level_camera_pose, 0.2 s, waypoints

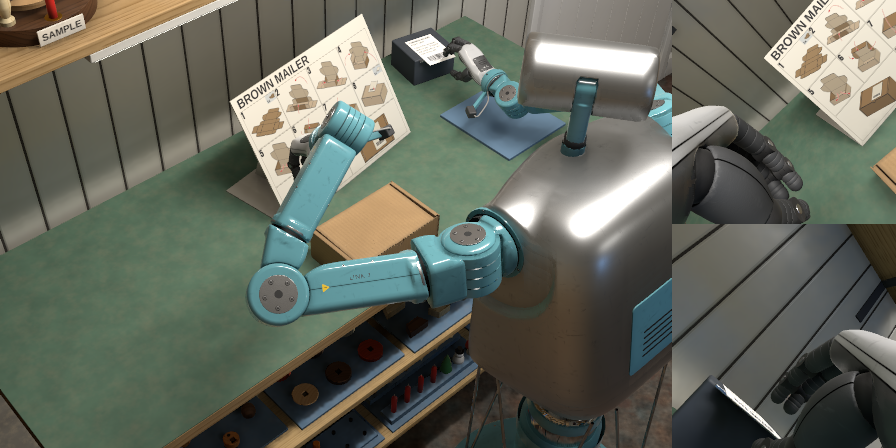R 269 1330 1938, -40 57 72, -28 -82 50, 34, tips 15 23 124, 21 71 125, 4 72 125. L -47 1123 1266, 0 100 0, 65 0 -76, 8, tips 15 -35 124, 21 -58 125, 4 -58 125. Base. Camera 2197, 0 69 72, 100 1 0
R567833735460557572472418550034t500500500i500500500m500500500 L488781566500600500565500424008t500500500i500500500m500500500 B500500500

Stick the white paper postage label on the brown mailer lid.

R566834737460557572472418550034 L488781567500600500565500424008
